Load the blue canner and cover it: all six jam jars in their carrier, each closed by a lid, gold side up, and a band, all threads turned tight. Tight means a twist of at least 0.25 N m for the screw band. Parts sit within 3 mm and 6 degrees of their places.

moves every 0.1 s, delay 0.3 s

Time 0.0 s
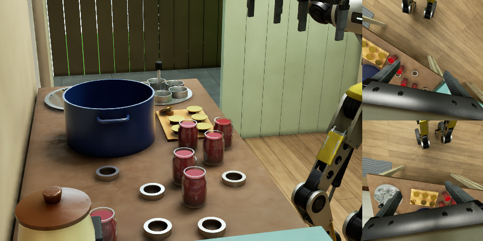C522 R566581654500600500556500417110e568538726 L589574569500600500556500417110e659532559

hold
R500497500 L500497500
R500490500e500491500 L500490500e500491500
R500482500e500482500 L500482500e500482500
R500477500e500477500 L500477500e500477500
R500478500e500478500 L500478500e500478500
R500481500e500479500 L500481500e500479499
R500489500e500487501 L500489500e500486499
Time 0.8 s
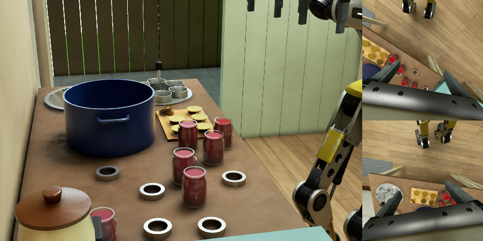C522 R566576654500600500556500417110e568534725 L589568569500600500556500417110e659528560

hold
hold
hold
hold
B501500501
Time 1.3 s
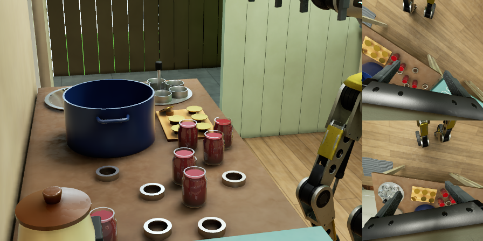C522 R566569654500600500556500417110e568526726 L589562569500600500556500417110e659520559

B508500504
B520500510
B534500516
B545501522
B554502527
B560502531
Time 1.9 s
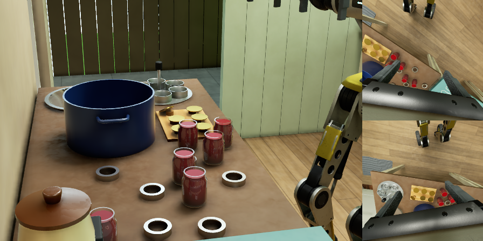C522 R564569651499600500557500418110e565526722 L588561566500600500557500418110e657520557

B564502532
B563502532
B559501530
B553501526
B544501522
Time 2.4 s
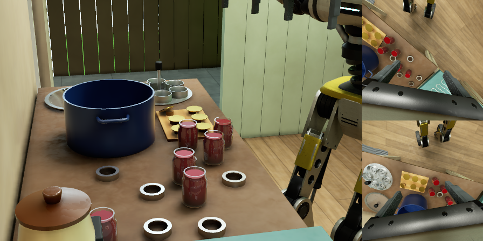C522 R542569623500600500565500424110e536526694 L574562541500600500565500424110e645520540

B532501517
B519500510
B507500502
B503500492
B505500481
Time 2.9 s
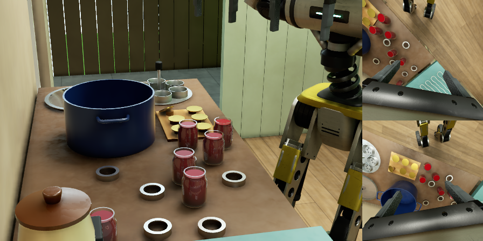C522 R524570596500600500572500431110e512526666 L564562516500600500572500431110e635520522

B510500469
R498501500 L498501500 B515499458
B519499448
L498500501 B522499439
B524499432
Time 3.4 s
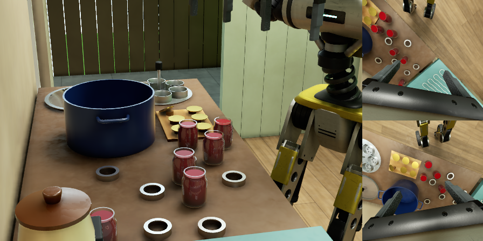C522 R521569598500600500569500427110e512526668 L557562517500600500569500427110e628520519

B525498426
R500500501 B526498423
B527498421
B527498421
L500500500 B526498423
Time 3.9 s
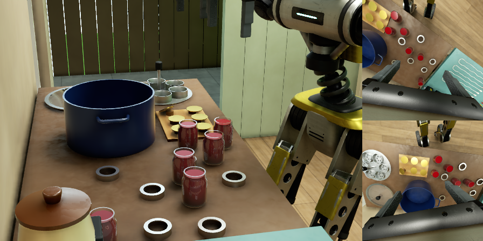C522 R509569614500600500550500414110e516526685 L525562527500600500550500414110e594520513

B525498427
B523499433
B520499441
B517499450
B514499460
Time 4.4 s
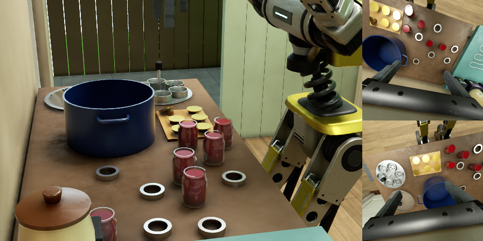C522 R500569638500600500524500403110e527526704 L490562550500600500524500403110e553520516

R500500500 L501500499 B510500471
R500500499 B506500482
hold
R500500499 L501499499
hold
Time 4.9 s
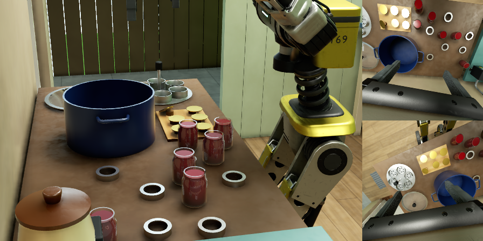C522 R497569653500600500506500400110e536526713 L473562568500600500506500400110e529520524

hold
hold
R498506506500501500500 L498500493
R496515512500503500460 L497500484
R493527523500505500460 L494500472
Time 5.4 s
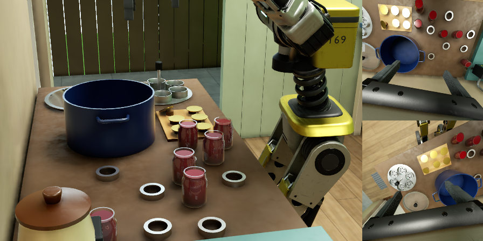C522 R497569654500600500505500400110e536526713 L472561569500600500505500400110e528520524

R490537532500507500460 L492500464
R488544538500508500500e510529523 L493500469
R488547540500508500500e512528521 L495500479
R488547541500509500460e513528519 L498500490
R488547540500509500476e511532517
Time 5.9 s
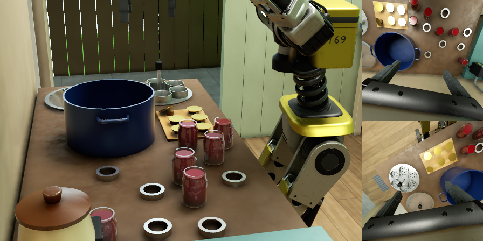C522 R494580663500600500498500400110e538534720 L470561558500600500505500400110e529522519

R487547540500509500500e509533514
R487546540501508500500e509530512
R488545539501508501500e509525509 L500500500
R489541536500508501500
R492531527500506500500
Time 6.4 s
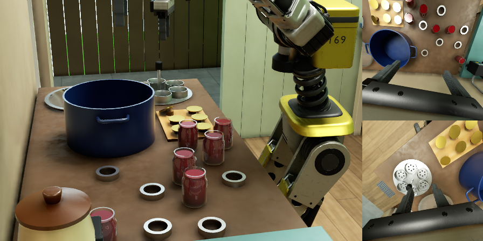C522 R488605684501600499482499402046e544550730 L469561552500600500505500400110e529523517

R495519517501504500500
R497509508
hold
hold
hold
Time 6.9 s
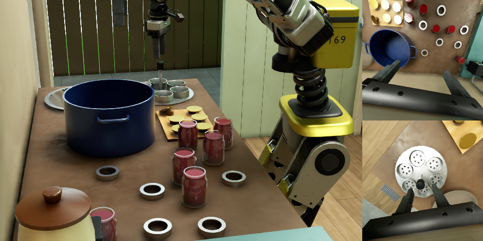C522 R483624700500600500471500404046e546559732 L469561552500600500505500400110e530523517

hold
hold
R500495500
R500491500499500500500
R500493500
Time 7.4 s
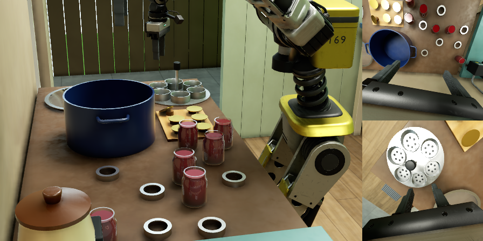C522 R482625701500600500470500405046e546559732 L469561552500600500505500400110e529523517

R501497500
hold
R500500500
B499500500
B490500501
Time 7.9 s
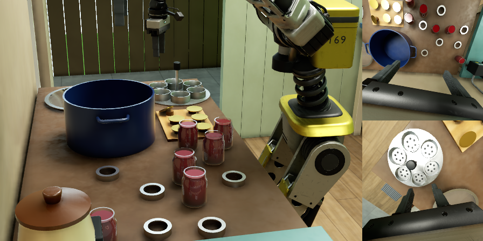C522 R482622701500600500470500405046e547559733 L469561552500600500505500400110e529523517

B476500503
B464500504
B463500504
B474500503
hold
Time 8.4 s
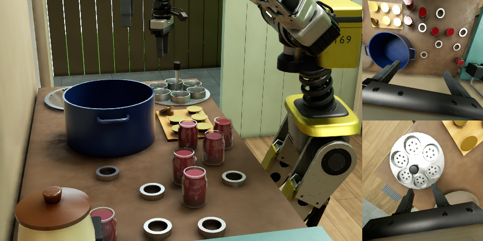C522 R488622701500600500471500404046e551559733 L475562552500600500506500400110e534523517

hold
hold
hold
hold
hold
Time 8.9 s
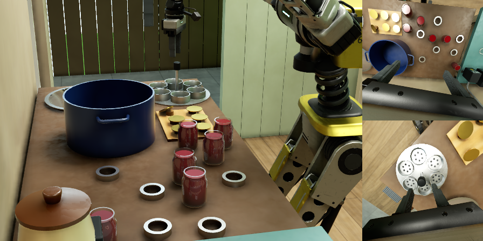C522 R496622700500600500471500404046e561559733 L484562552500600500506500400110e546523517

hold
hold
R500505500500508500500
R500509501500514500500
R500507501501510500500
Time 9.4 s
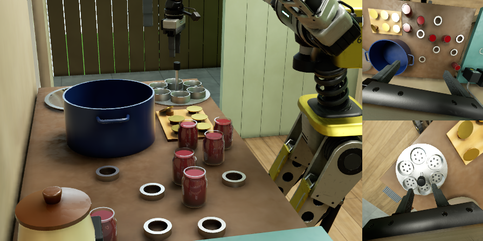C522 R496622700500600500471500404046e560559733 L485561552500600500506500400110e546523517

R500502500500504500500
hold
hold
hold
R503508499
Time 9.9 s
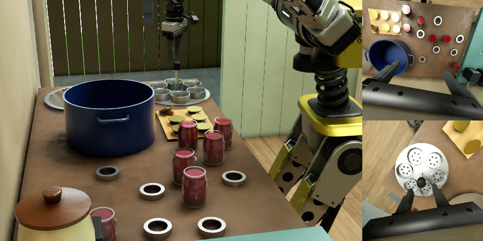C522 R496624700500600500459500409046e560559733 L485561552500600500506500400110e546523517

R505517499
R505523499
R503524500
R502521500
R500515500
R500508500
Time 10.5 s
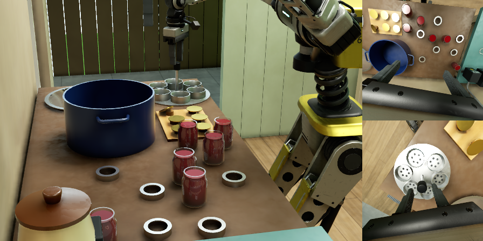C522 R498630700500600500458500409046e560561733 L485561552500600500506500400110e546523517

R500504500
hold
hold
R500500500501500500472
hold
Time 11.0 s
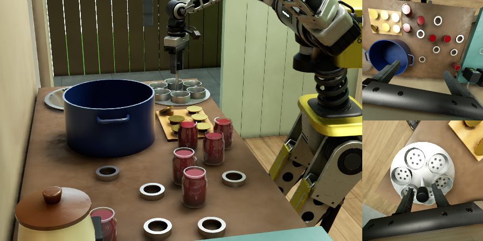C522 R498637700500600500459500409046e559562733 L485561552500600500506500400110e546523517

hold
hold
R500498500
R500491500
R500482499500500501490
R499476499
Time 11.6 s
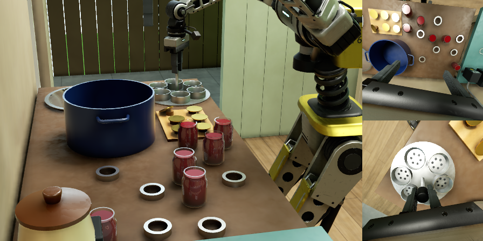C522 R498638700500600500459500409025e559562733 L485561552500600500506500400110e546523517

R500476500
R500484500
hold
hold
hold
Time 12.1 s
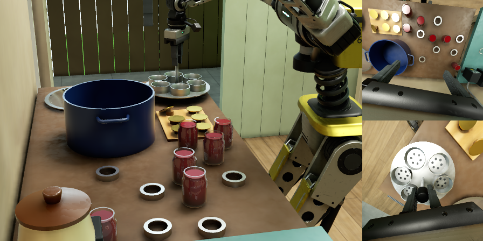C522 R498629700500600500459500409025e561561733 L485561552500600500506500400110e546523517

B505500500
B517500500
B530500500
B536500500
B531500500
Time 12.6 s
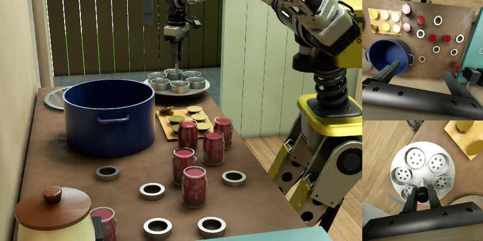C522 R497628700499600500459500409025e561561734 L484561552500600500506500400110e545523517

B517500500
hold
R502497500500500500500
hold
hold
